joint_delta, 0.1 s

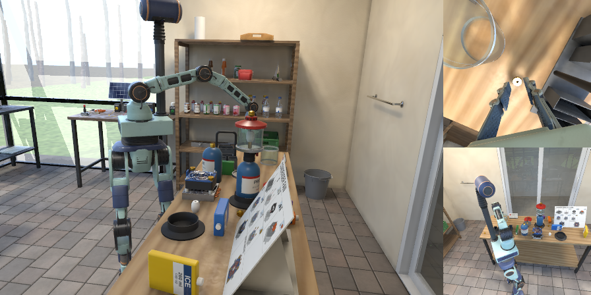R joints -89 69 -5 59 5 53 68, 72 644 50, 1 0 -100, 28 -96 1, 36. Torso joints 444. Base. Camera 1715 -202 573, -90 36 -26, 37 93 3

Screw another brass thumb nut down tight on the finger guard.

R500517501497500484500500 B500500500
